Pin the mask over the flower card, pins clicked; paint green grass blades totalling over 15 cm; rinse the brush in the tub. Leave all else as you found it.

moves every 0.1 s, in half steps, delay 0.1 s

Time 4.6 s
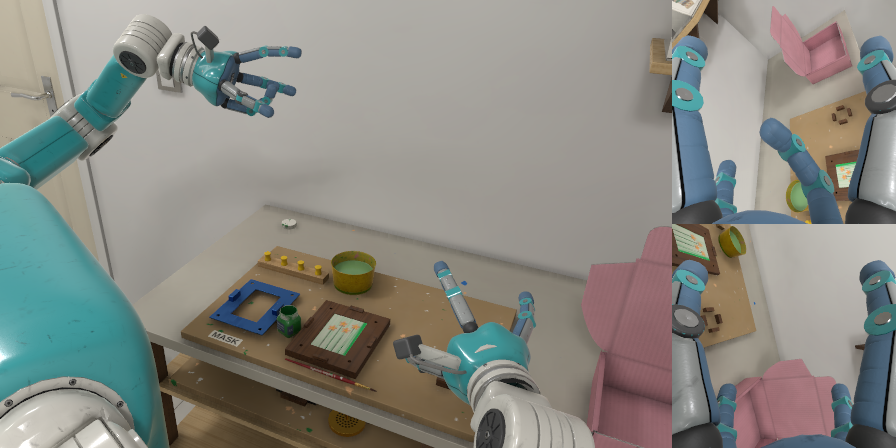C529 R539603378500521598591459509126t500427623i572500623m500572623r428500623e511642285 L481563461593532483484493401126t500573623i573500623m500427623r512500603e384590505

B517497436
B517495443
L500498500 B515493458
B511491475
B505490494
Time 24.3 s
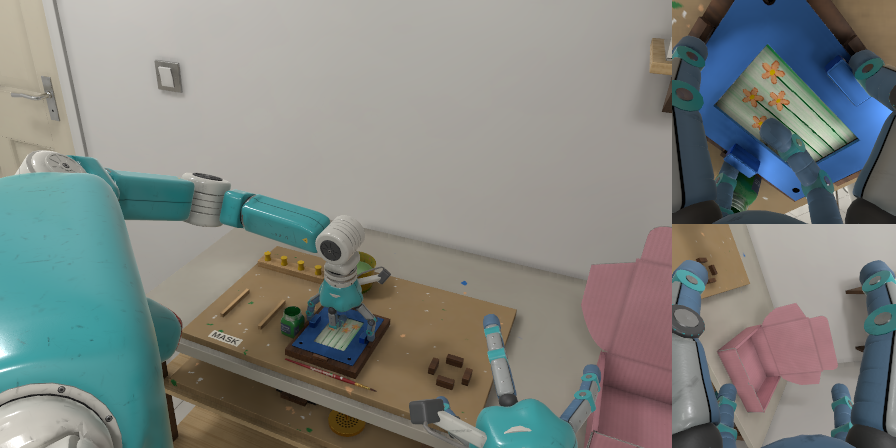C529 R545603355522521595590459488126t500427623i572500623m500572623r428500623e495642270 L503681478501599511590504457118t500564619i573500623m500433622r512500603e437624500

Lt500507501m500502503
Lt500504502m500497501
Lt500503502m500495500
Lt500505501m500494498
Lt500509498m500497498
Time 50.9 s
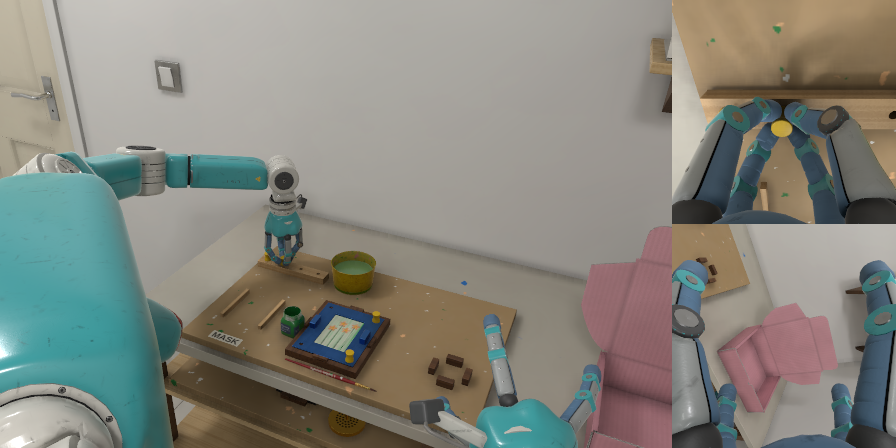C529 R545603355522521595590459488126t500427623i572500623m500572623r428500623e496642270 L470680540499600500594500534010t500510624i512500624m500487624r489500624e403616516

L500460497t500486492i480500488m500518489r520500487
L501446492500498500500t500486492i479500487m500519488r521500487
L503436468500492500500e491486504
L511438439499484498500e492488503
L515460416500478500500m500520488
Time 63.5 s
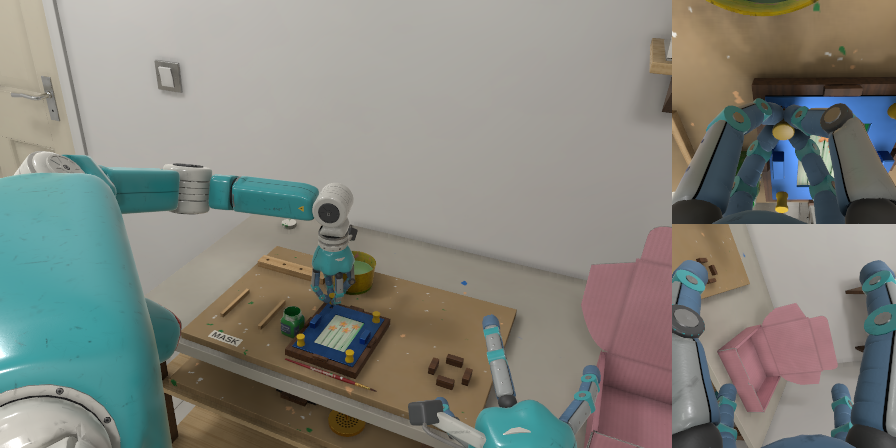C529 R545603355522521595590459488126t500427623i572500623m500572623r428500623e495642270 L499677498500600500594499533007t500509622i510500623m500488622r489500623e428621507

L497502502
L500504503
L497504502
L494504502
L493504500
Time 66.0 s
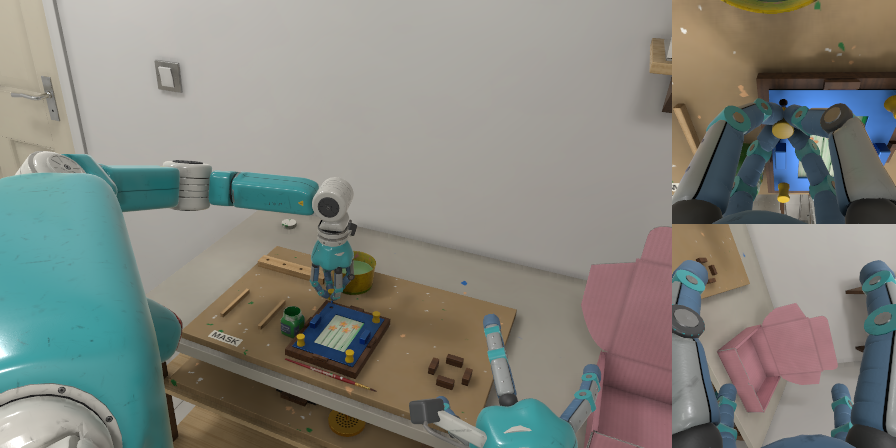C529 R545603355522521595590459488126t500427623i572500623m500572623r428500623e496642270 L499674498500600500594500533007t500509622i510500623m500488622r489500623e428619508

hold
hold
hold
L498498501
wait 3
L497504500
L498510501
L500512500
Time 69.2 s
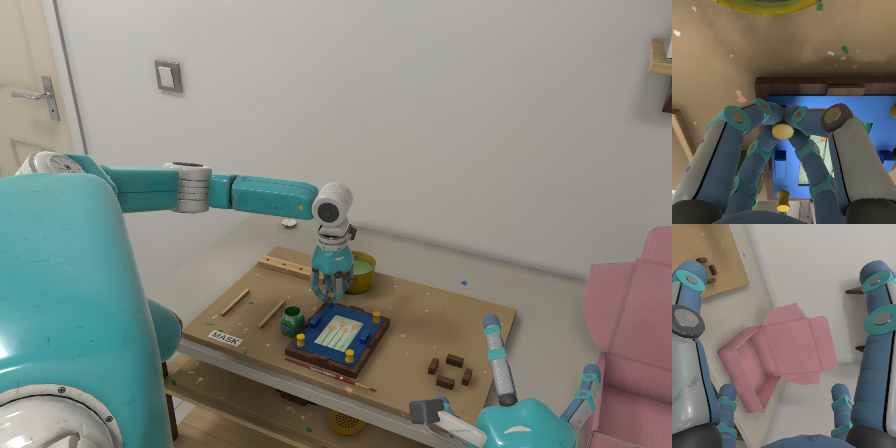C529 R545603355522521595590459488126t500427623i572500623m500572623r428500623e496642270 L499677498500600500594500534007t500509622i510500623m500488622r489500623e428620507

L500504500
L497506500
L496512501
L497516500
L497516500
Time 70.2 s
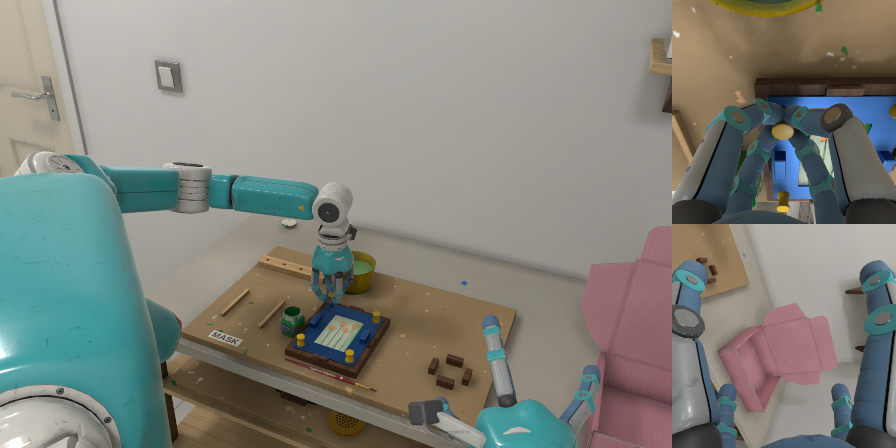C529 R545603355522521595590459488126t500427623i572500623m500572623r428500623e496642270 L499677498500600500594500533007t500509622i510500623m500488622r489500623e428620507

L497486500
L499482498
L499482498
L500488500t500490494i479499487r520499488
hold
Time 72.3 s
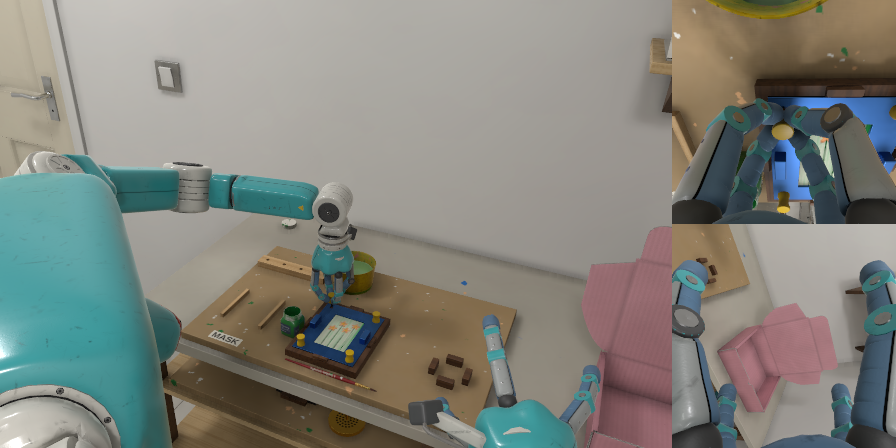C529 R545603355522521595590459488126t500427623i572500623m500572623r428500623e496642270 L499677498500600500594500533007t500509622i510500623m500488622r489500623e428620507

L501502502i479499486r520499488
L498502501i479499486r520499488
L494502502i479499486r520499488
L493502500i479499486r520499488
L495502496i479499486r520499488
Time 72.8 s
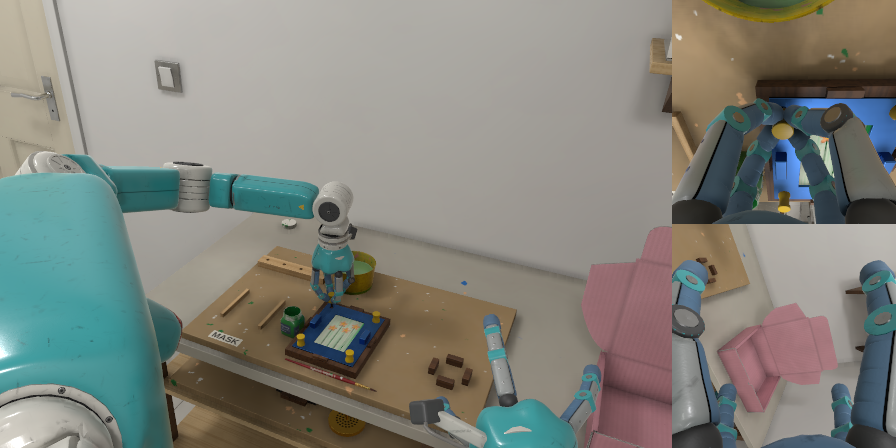C529 R545603355522521595590459488126t500427623i572500623m500572623r428500623e496642270 L499677499500600500594500533007t500509622i510500623m500488622r489500623e428620507

L496502495i479499486r520499488
L499502496i479499486r520499488
L502502496i479499486r520499488
L503502498i479499486r520499488
L500504500i479499487r520499488
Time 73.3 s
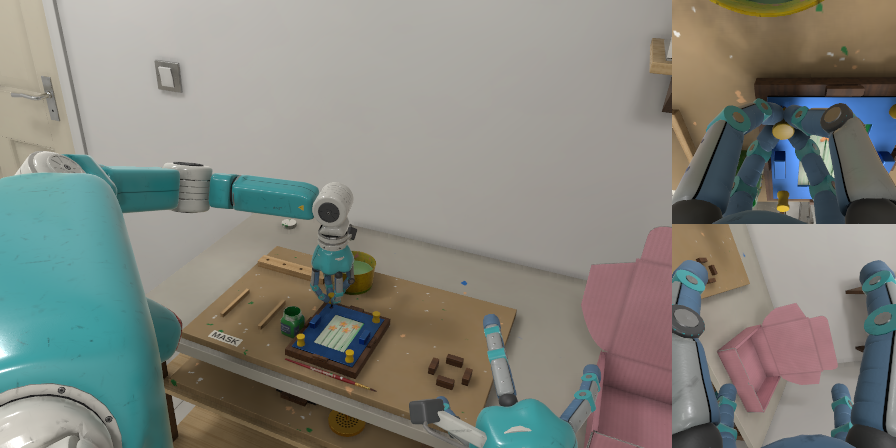C529 R545603355522521595590459488126t500427623i572500623m500572623r428500623e496642270 L499677498500600500594500533007t500509622i510500623m500488622r489500623e428620507

L497506502i479499487r520499488
L496512501i479499487r520499488
L497516500i479499487r520499488
L497516500i479499487r520499488
Li479499487r520498488
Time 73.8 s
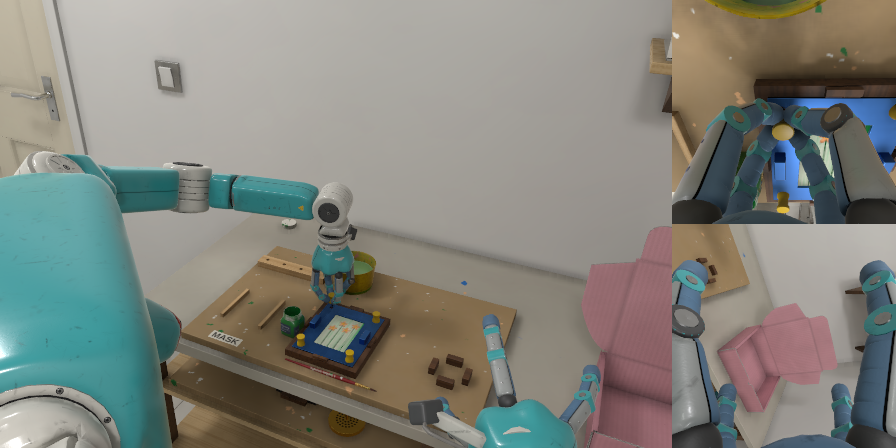C529 R545603355522521595590459488126t500427623i572500623m500572623r428500623e496642270 L499677498500600500594500533007t500509622i510500623m500488622r489500623e428620507

Li479498487r520498488
Li479498487r520498488
Li479498487r520498488
L497506500i479498487r520498488
L497498500i479498487r520498488
L498492501i479498487r520498488
L498486501i479498487r520498488
L499480498i479498486m501519488r520498488
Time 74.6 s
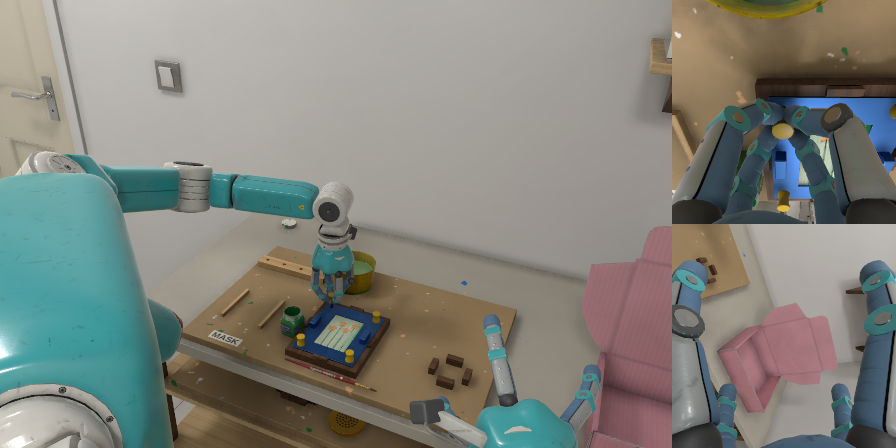C529 R545603355522521595590459488126t500427623i572500623m500572623r428500623e496642270 L499677499500600500594500533007t500509622i510500623m500488622r489500623e428620507

L499482498i479498486r520498488
Li479498486r520498488
Li479498486r520498488
Li479498487r520498488
Li479498487r520498488
Li479498487r520498488
L498502497t500490495i479498486r520498488
L498510494i479498486r520498488
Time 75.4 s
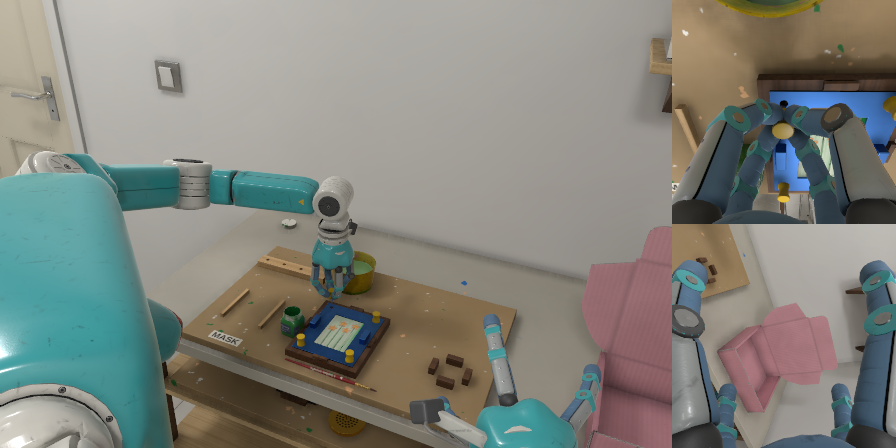C529 R545603355522521595590459488126t500427623i572500623m500572623r428500623e496642270 L499674498500600500594500533007t500509622i510500623m500488622r489500623e428619508

L499514496i479498486r520498488
L499512498t500490494i479498486r520498488
L497510500i479498487r520498488
L497510500i479498487r520498488
L499510498i479498486r520498488
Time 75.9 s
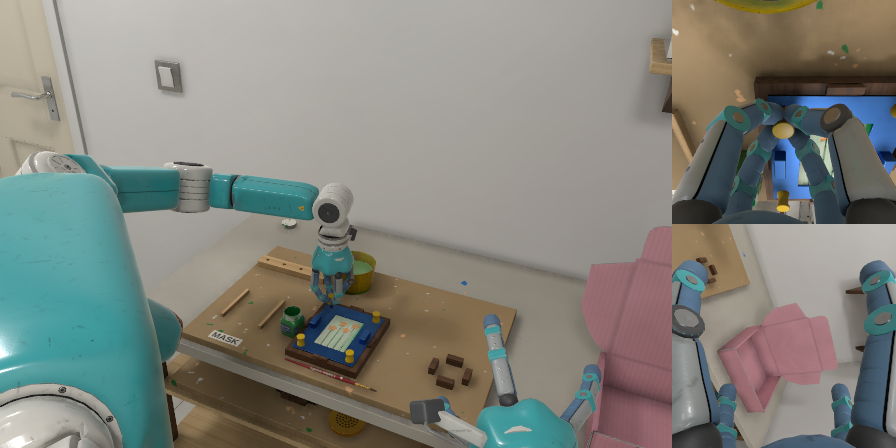C529 R545603355522521595590459488126t500427623i572500623m500572623r428500623e496642270 L499677498500600500594500533007t500509622i510500623m500488622r489500623e428620507

L499510498i479498486r520498488
Li479498487r520498488
Li479498487r520498488
Li479498487r520498488
Li479498487m501518489r520498488
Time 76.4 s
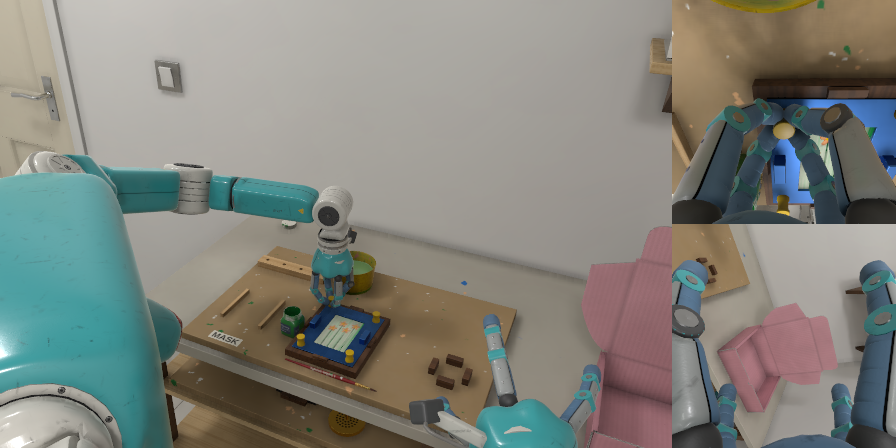C529 R545603355522521595590459488126t500427623i572500623m500572623r428500623e496642270 L499679498500600500594500533007t500509622i510500623m500489622r489500623e428621507

L498504501t500485491i474498481m500524484r525498483
L498508501t500474479i461499461m500537465r539499463
L497514500t500466465i456500439m500543444r544500441
L499522498i456500438m500544442r544500440
L499526498t500468467m500544441
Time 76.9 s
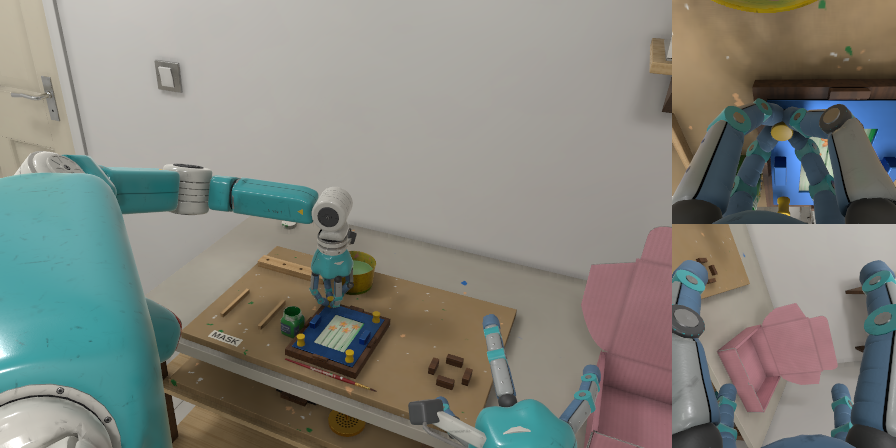C529 R545603355522521595590459488126t500427623i572500623m500572623r428500623e496642270 L498680498500600500594500533005t500507621i509500622m500488622r490500622e428621507

L500526500t500468466i456500439m500544443
hold
L500508500
L500496500
L499494498
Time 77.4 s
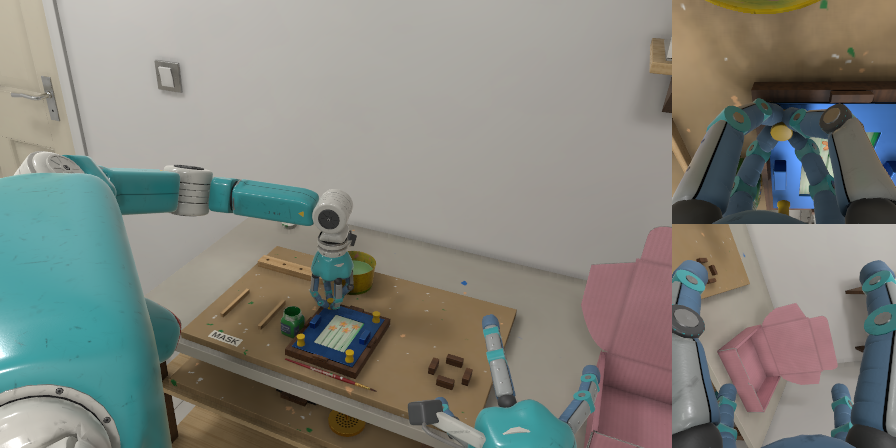C529 R545603355522521595590459488126t500427623i572500623m500572623r428500623e495642270 L498680498499600500594501533005t500507620i509500622m500488622r490500622e428622507

hold
hold
Lt500481486i469500475m500531477r531500475
L500494500t500501500i499500500m500501500r501500500
Lt500501500i501500500m500499500r499500500
Lt500502500i502500500m500498500r498500500
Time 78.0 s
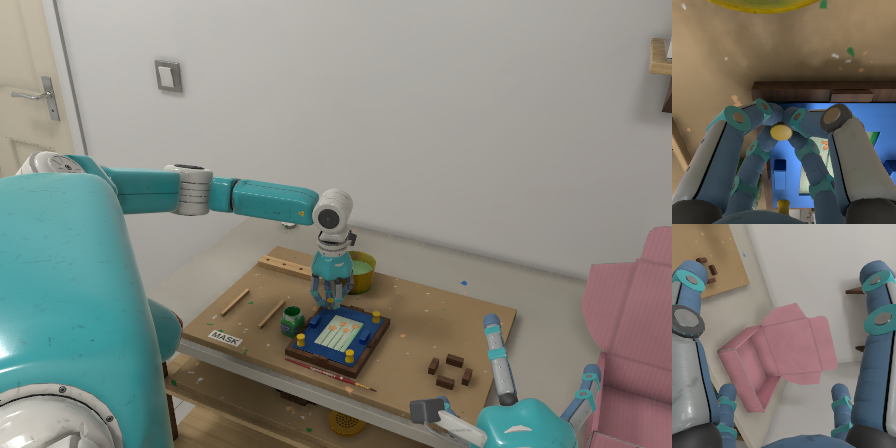C529 R545603355522521595590459488126t500427623i572500623m500572623r428500623e496642270 L498680498499600500594500533007t500508621i510500623m500487623r490500623e428621507

Lt500503499i503500499m500498499r497500499
Lt500508500i509500499m500493499r492500499
L499496498t500509502i509500500m500492500r491500500
Lt500507502m500494501r493500501
Lt500504502m500498501
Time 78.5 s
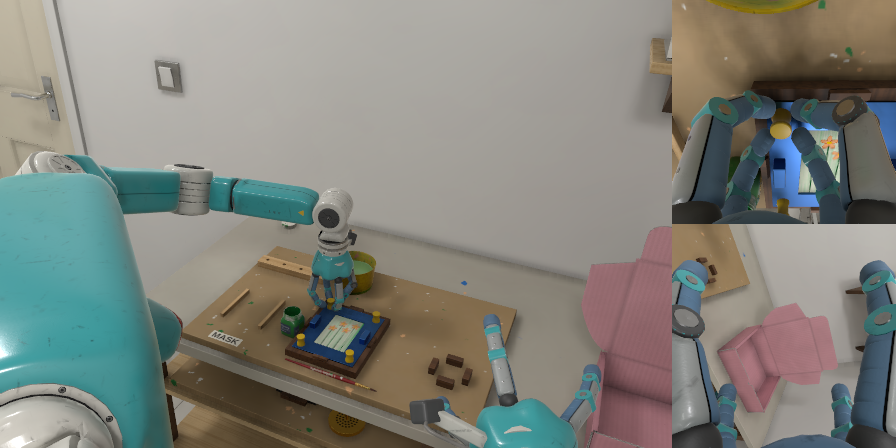C529 R545603355522521595590459488126t500427623i572500623m500572623r428500623e496642270 L499680498500600500594500533025t500518622i519500623m500479622r481500622e428621507

hold
Lt500502500m500501500
L497494500
L499480496500496500500
L503458490500492500500
L506450478500482500500
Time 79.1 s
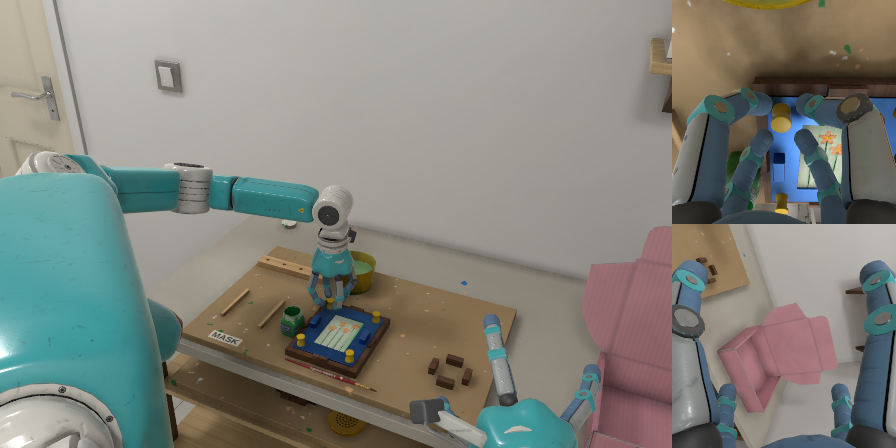C529 R545603355522521595590459488126t500427623i572500623m500572623r428500623e496642270 L499677497500600500594500535029t500521623i521500623m500479623r479500623e428621507

L510458463500472500500e516502491
L512474453500464500500e521510484
L512488453500462500500
L514494452500462500500
L514496452500460500500
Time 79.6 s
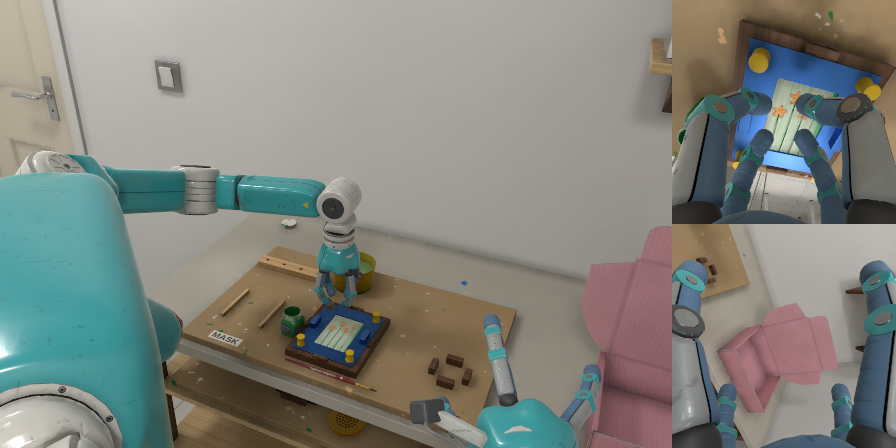C529 R545603355522521595590459488126t500427623i572500623m500572623r428500623e496642270 L502670487500600500580500560029t500521623i521500623m500479623r479500623e432620505

L514496452502460499500
L513498450502462499500
L511498452500462500500
L512498453500460500500
L512498453500460500500
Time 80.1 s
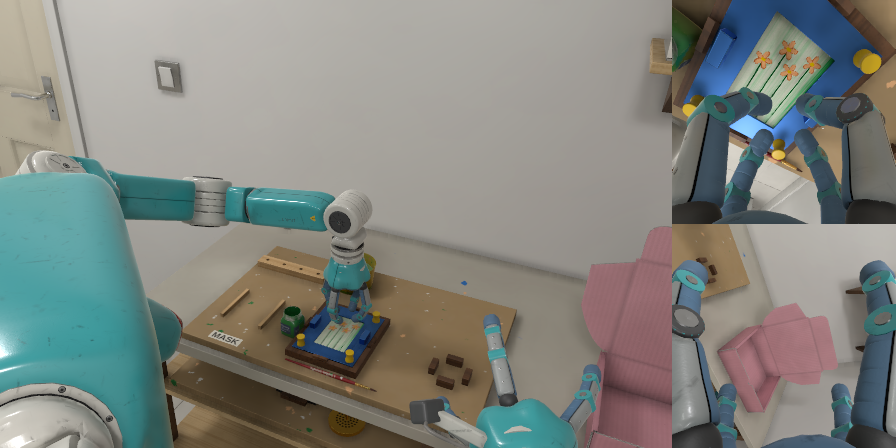C529 R545603355522521595590459488126t500427623i572500623m500572623r428500623e496642270 L506670474500600501553500585029t500521623i521500623m500479623r479500623e439624499

L513498450499462498500
L514496452499462498500
L514496452500462500500e526502475
L512498453500462500500e526494478
L512498453500460500500e524498475
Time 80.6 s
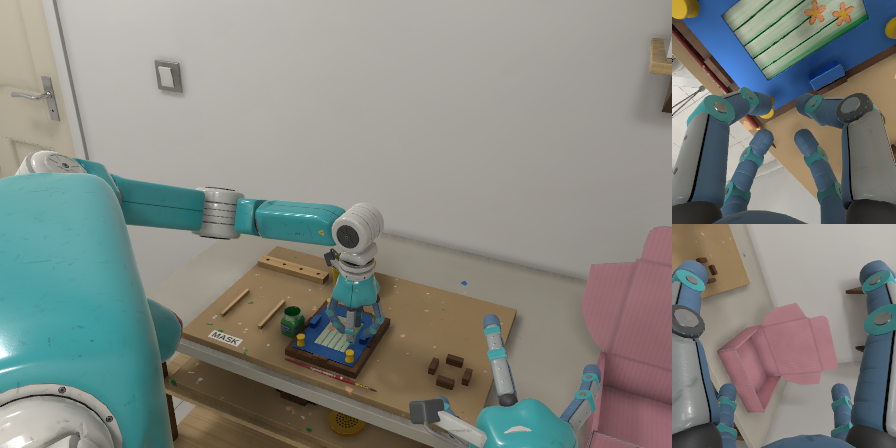C529 R545603355522521595590459488126t500427623i572500623m500572623r428500623e496642270 L510670461500600500519500598029t500521623i521500623m500479623r479500623e445626492

L511498452500460500500
L513498450500462500500
L514498452502462499500
L512500453502462499500
L510508460500468500500
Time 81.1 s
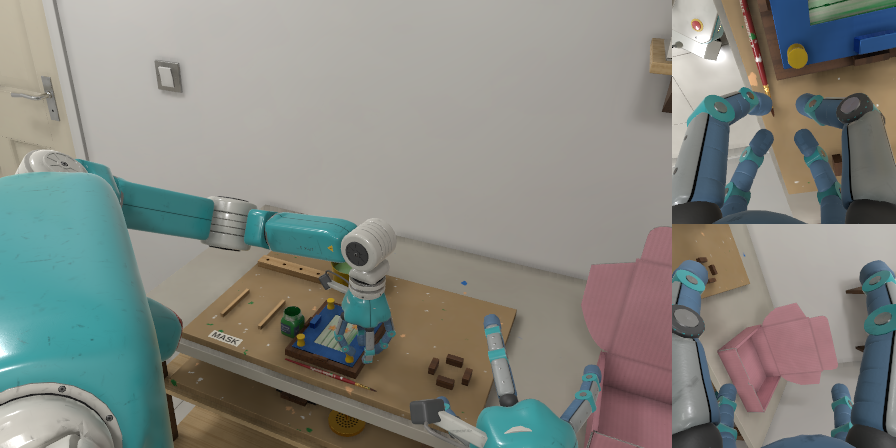C529 R545603355522521595590459488126t500427623i572500623m500572623r428500623e495642270 L514670448500600501482499598029t500521623i521500623m500479623r479500623e452627483

L507522472499476498500
L504524485499486498500
hold
L499500498
hold
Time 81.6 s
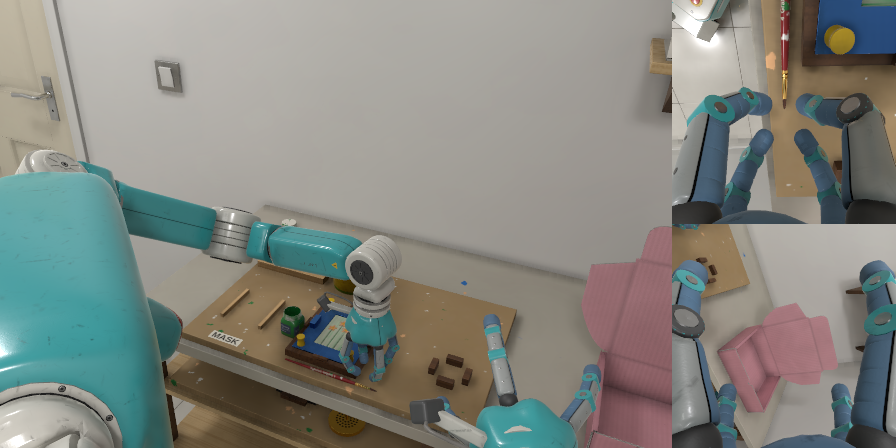C529 R545603355522521595590459488126t500427623i572500623m500572623r428500623e495642270 L515675443500600500468500595029t500521623i521500623m500479623r479500623e453630478

hold
L498506501t500496500i495500500m500505500r505500500
L498514501
L500516500t500496500i495500500m500505500r505500500
L500516500t500496500i495500500m500505500r505500500
L500516500t500496500i495500500m500505500r505500500
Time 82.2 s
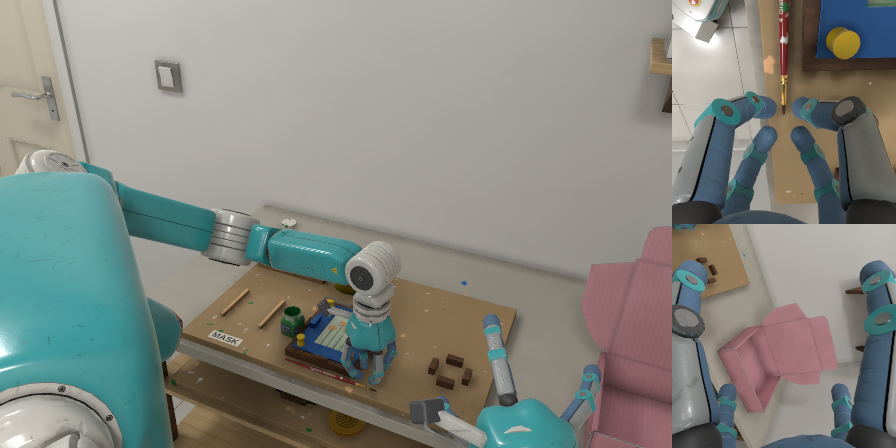C529 R545603355522521595590459488126t500427623i572500623m500572623r428500623e495642270 L515678443500600500468500595020t500517623i516500623m500483623r483500623e453631477

L500516500t500496500i495500500m500505500r506500500
L499516498t500496500i495500500m500506500r506500500
L497516500t500496501i495500500m500506500r506500500
L497514500t500496501i494500500m500506500r506500500
L500512500t500495500i494500500m500506500r506500500
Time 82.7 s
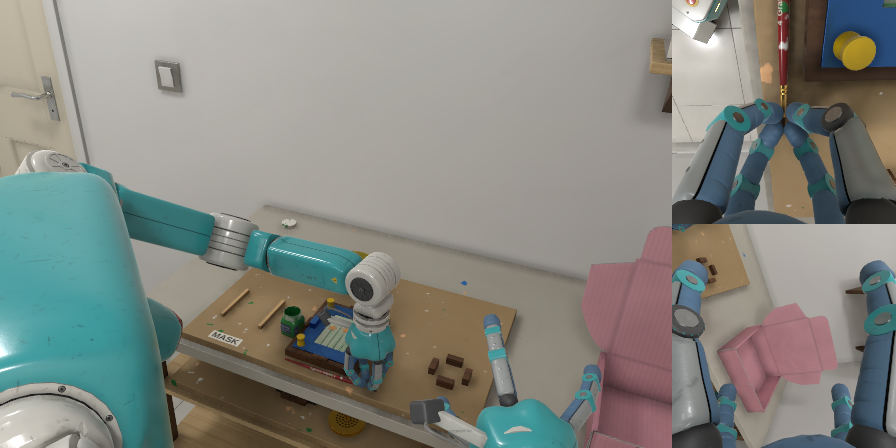C529 R545603355522521595590459488126t500427623i572500623m500572623r428500623e495642270 L515683444500600500468500595006t500511624i510500624m500491624r491500624e452633477

L500512500t500494499i494500499m500506499r506500499
L499510498t500496499i497500498m500504498r504500498
L499506498t500494497i491500496m500509495r509500495
L497506500t500492496i488500494m500512493r512500493
hold
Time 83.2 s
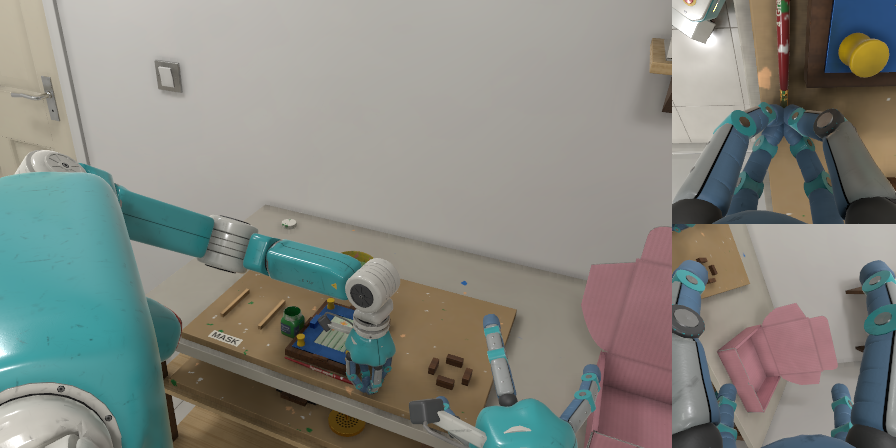C529 R545603355522521595590459488126t500427623i572500623m500572623r428500623e495642270 L516685443500600500468500595000t500507624i507500624m500493624r494500624e452634476

Lt500493496i489500494
Lt500492496i488500493m500513493r513500493
Lt500491495i486500492m500514492r515500492
L500504500i485500491m500515491r516500491
L515502494t500490494i484500490m500516490r517500490
L532502486t500489493i482500489m500518489r518500489
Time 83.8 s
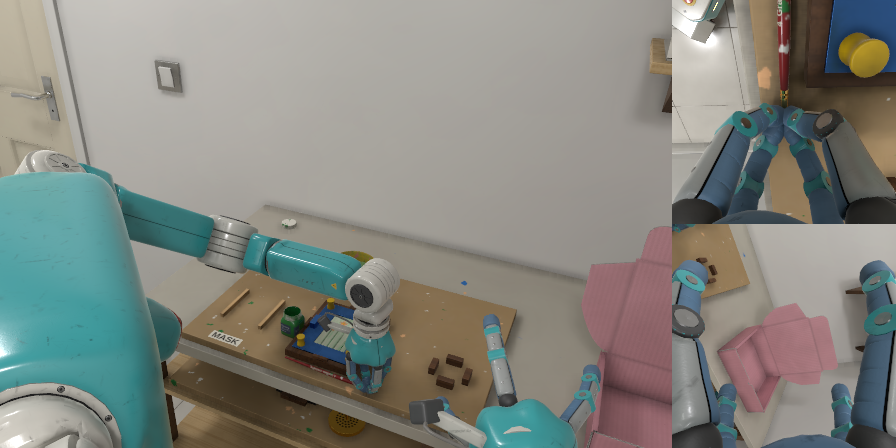C529 R545603355522521595590459488126t500427623i572500623m500572623r428500623e495642270 L516685443500600500468500595000t500506624i506500624m500494624r494500624e453633475

L544502482t500488493i481500488m500519488r519500488
L549500478t500487492i480500487m500520487r520500487
L550500480i479500486m500521486r522500486
L550500480t500486491i478500485m500523485r523500485
L544500482502500499500t500485490i477500483m500524483r524500483
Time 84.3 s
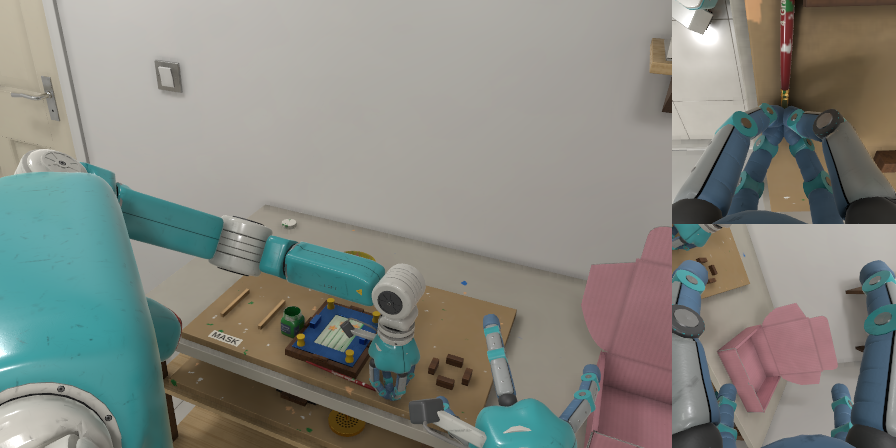C529 R545603355522521595590459488126t500427623i572500623m500572623r428500623e495642270 L527685439499600500468500595000t500506623i506500624m500494624r495500624e460628466

L536500485t500484489i476500482m500525482r525500482
L523500490t500483489i474500481m500526481r526500481
Lt500483488i473500480m500527480r527500480
Lt500482487i472500479m500528478r528500478
Lt500481487i471500478m500529477r529500477
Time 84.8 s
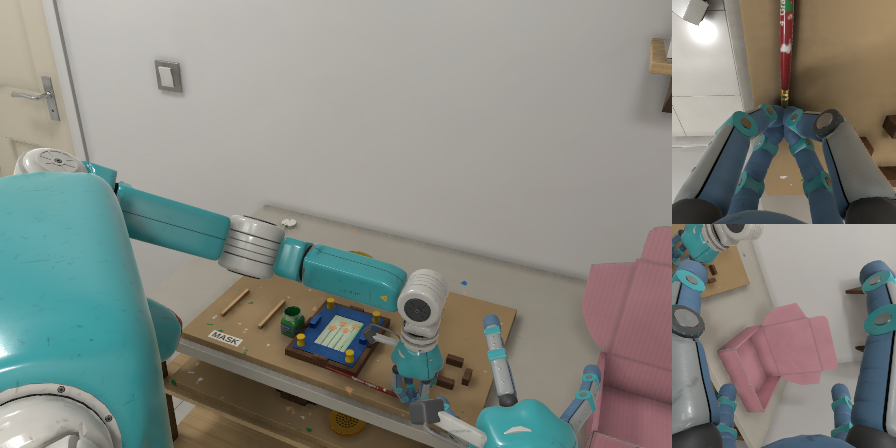C529 R545603355522521595590459488126t500427623i572500623m500572623r428500623e495642270 L535685436500600500468500595000t500506623i506500624m500494624r495500624e466623455

hold
Lt500489491i481500485m500520485r520500485
L498498501t500503497i500500495m500500495r500500495
L498496501t500514500i513500499m500486499r486500499
Lt500514501i514500500m500485500r484500500
L499490498i512500502r484500502
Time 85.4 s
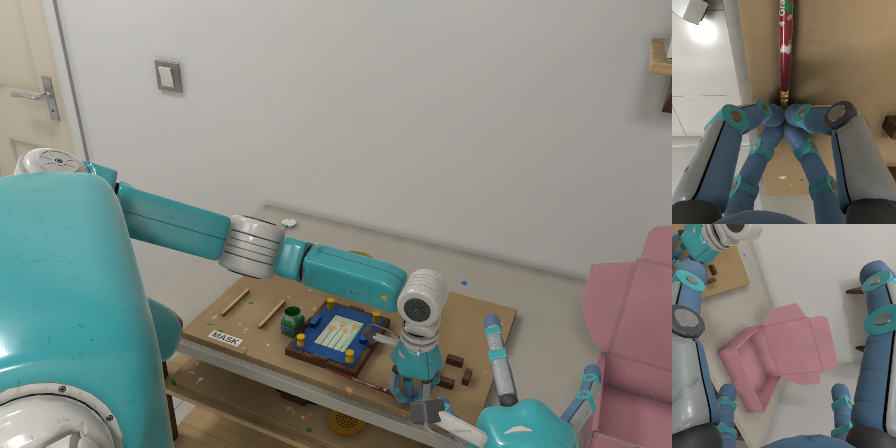C529 R545603355522521595590459488126t500427623i572500623m500572623r428500623e495642270 L535685436500600500468500595012t500514622i512500622m500489622r489500622e466623456

L497482500r492500501
L491466504r498500500
L479452508
L450458523
L424474535
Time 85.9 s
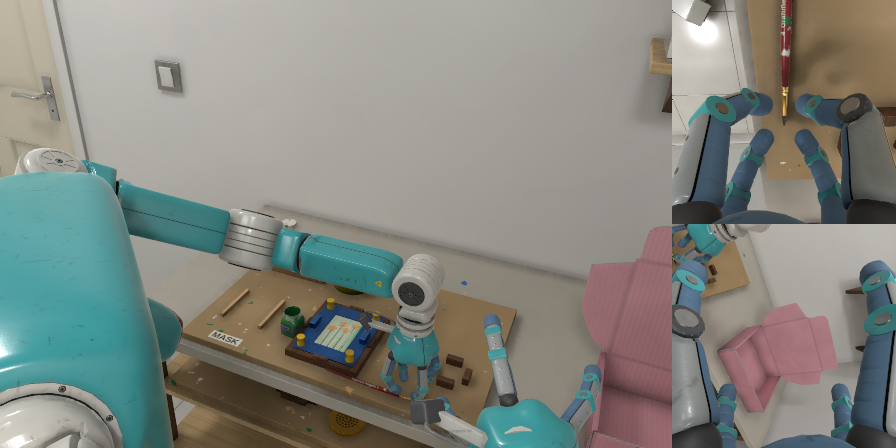C529 R545603355522521595590459488126t500427623i572500623m500572623r428500623e495642270 L532678437500600500468500595028t500521623i521500623m500479623r478500623e465623461

L425488537
L444494525498500501500e460528547
L471496512e478518521
hold
hold
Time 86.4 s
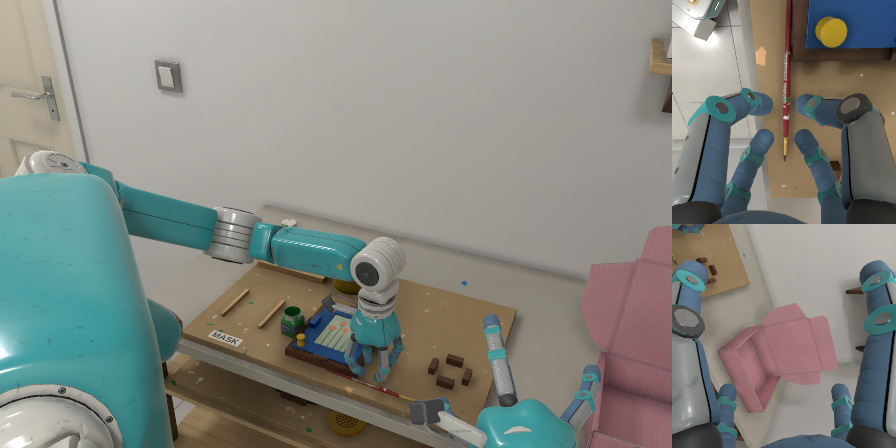C529 R545603355522521595590459488126t500427623i572500623m500572623r428500623e496643270 L517676444500600500468500595028t500521623i521500623m500479623r479500623e454630477

L499498498
L499500498t500498500i498500500m500502500r503500500
L501514502500502500500t500493497i490500495m500510496r510500496
L502528503t500498500i498500500m500502500r502500500
L501536502t500493497i489500495m500510495r510500495
L500536500t500503501i503500501m500497501r497500501
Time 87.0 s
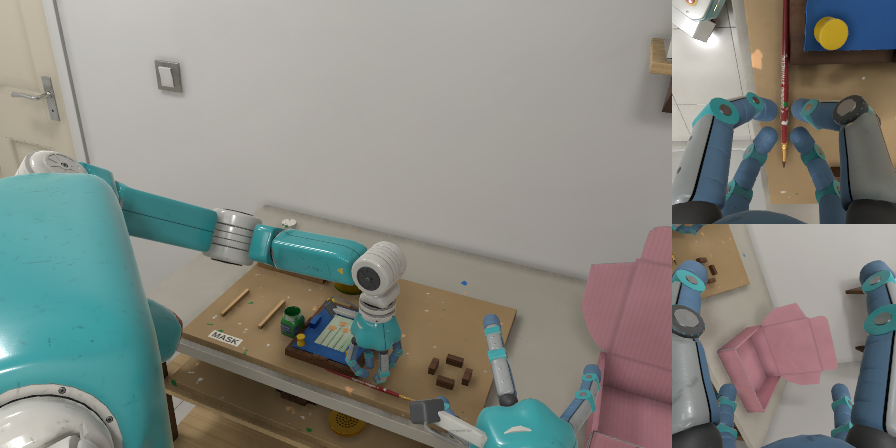C529 R545603355522521595590459488126t500427623i572500623m500572623r428500623e496642270 L518680445500600500468500595019t500517622i516500622m500484622r484500621e454632476

L499528498t500502502i504500502m500496502r497500502
L499520498
Lt500501501
L498502501m500499501
hold
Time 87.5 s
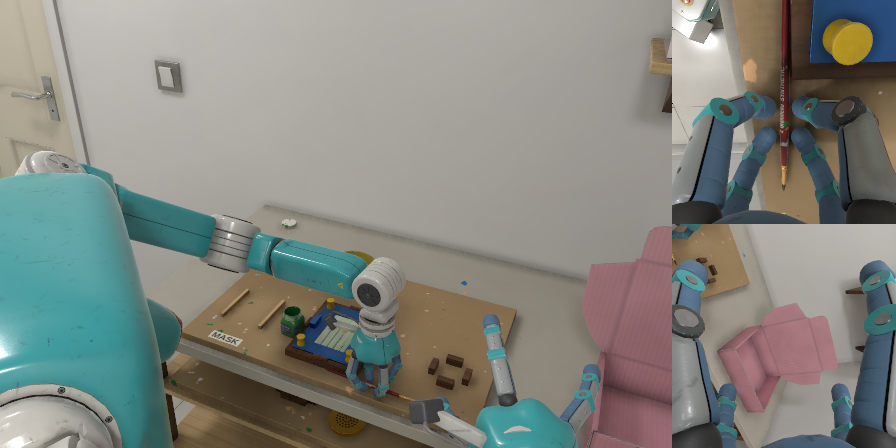C529 R545603355522521595590459488126t500427623i572500623m500572623r428500623e496642270 L518686445500600500468500595022t500518623i517500623m500482623r482500623e453633475

Li502500501
Lt500496500i497500500m500503500r503500500
Li496500500m500504500r504500500
Lt500495500r504500500
Lt500495500i496500500m500504500r504500500
Lt500495500i496500500m500504500r504500500
Lt500495500i496500500m500504500r504500500
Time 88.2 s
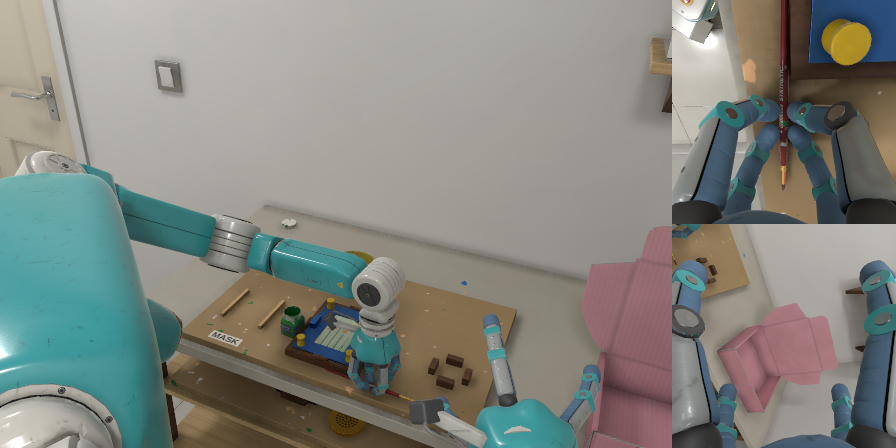C529 R545603355522521595590459488126t500427623i572500623m500572623r428500623e496642270 L518686445500600500468500595012t500512623i513500623m500486623r487500623e453633475

Lt500495500i496500500m500504500r505500500
Lt500499500i499500500m500501500r501500500
Lt500496497i495500497m500505497r505500497
Lt500494496i491500495m500509495r508500495
Lm500508496
Lt500495498r506500497
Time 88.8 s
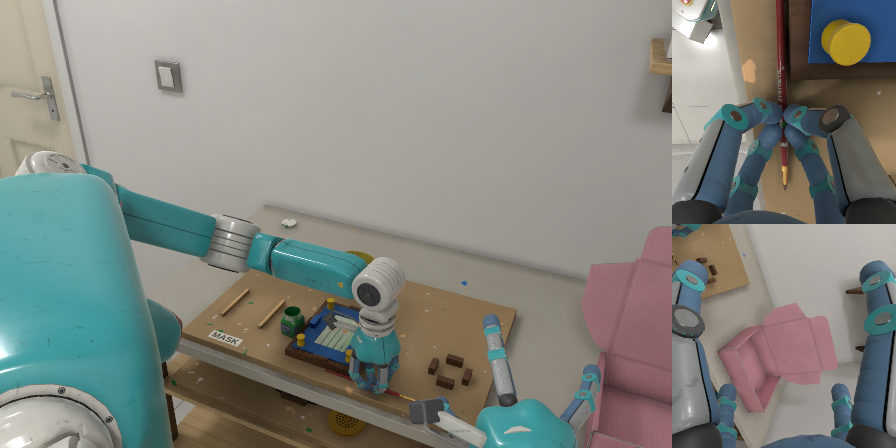C529 R545603355522521595590459488126t500427623i572500623m500572623r428500623e496642270 L518686445500600500468500595006t500509623i511500623m500489622r490500622e453633475

L499500498t500496498i493500497
L499496498
L500492500
L498484501
L498474501
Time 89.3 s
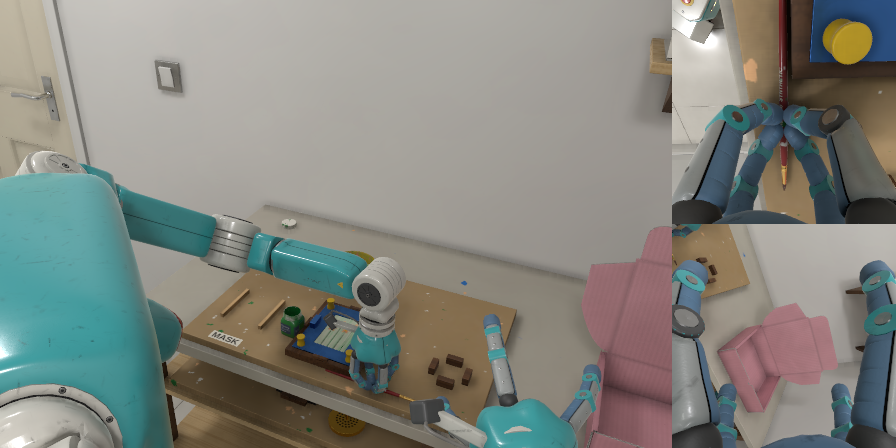C529 R545603355522521595590459488126t500427623i572500623m500572623r428500623e496642270 L518685445500600500468500595005t500508622i510500622m500490622r490500622e453633475

L499458498
L499442498500502500500
L498428504500512500500
L496424508500524500500
L494442512500532500500e506460525
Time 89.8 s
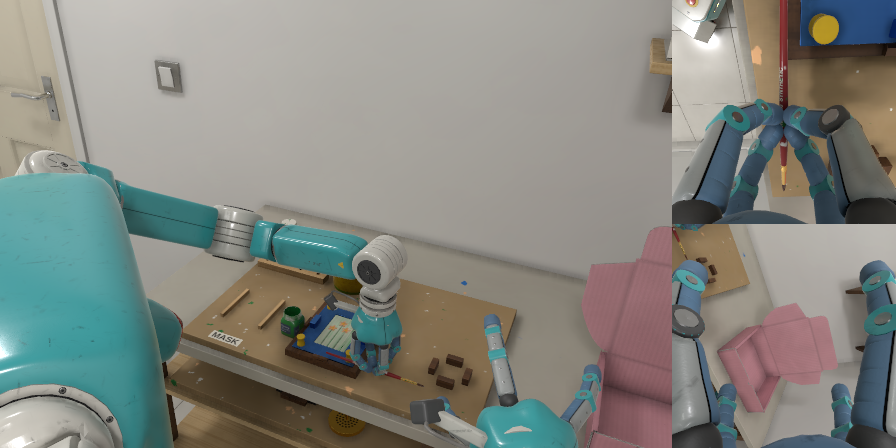C529 R545603355522521595590459488126t500427623i572500623m500572623r428500623e496642270 L518673445500600500472500596005t500508622i510500622m500490622r490500622e455628478

L492466513501536502500e502464526
L492482516501538502500
L494488515500538500500
L492492513500538500500
L491494514501538502500
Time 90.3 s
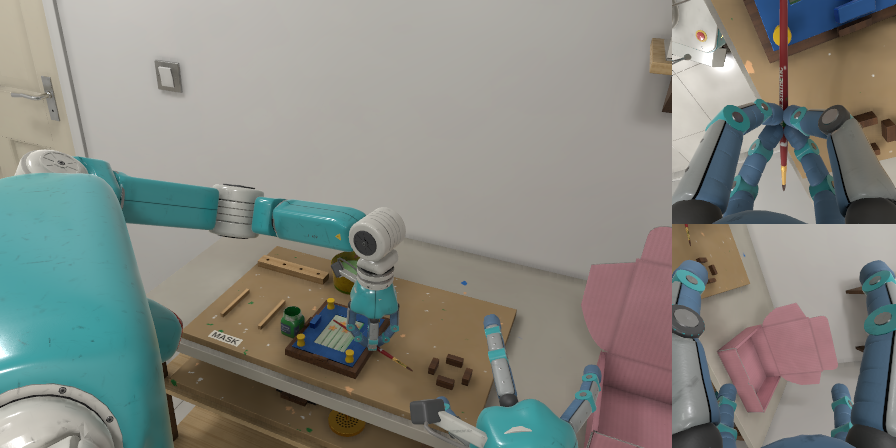C529 R545603355522521595590459488126t500427623i572500623m500572623r428500623e496642270 L516664449500600501505499600005t500508622i510500622m500490622r490500622e455621484

L492496513501538502500
L494496515500538500500
L494498515500538500500
L492498513500538500500
L492496513500538500500
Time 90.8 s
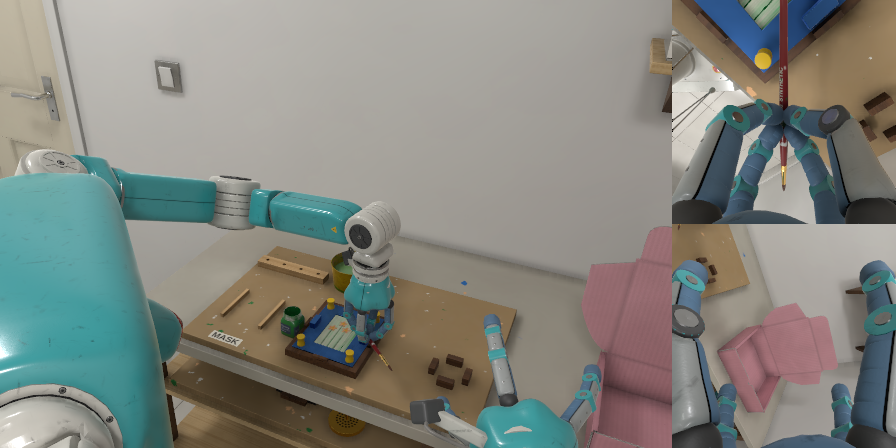C529 R545603355522521595590459488126t500427623i572500623m500572623r428500623e496642270 L515664453500600501540499592005t500508622i510500622m500490622r490500622e453618488

L492496513500538500500
L492498516500538500500
L492498516500538500500
L494498515501538502500
L492496513501538502500
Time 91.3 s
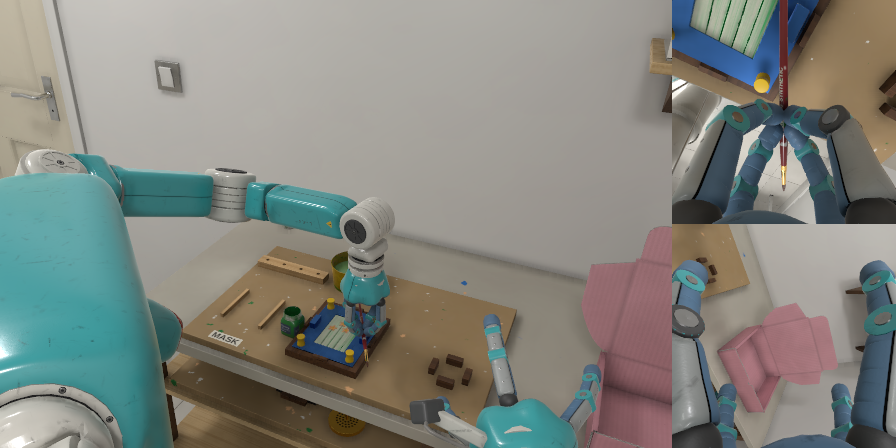C529 R545603355522521595590459488126t500427623i572500623m500572623r428500623e496642270 L513664457500600501570499572005t500508622i510500622m500490622r490500622e451616492

L492498513500538500500
L491498514500538500500
L491498514500538500500
L494496515500538500500
L494496515500538500500
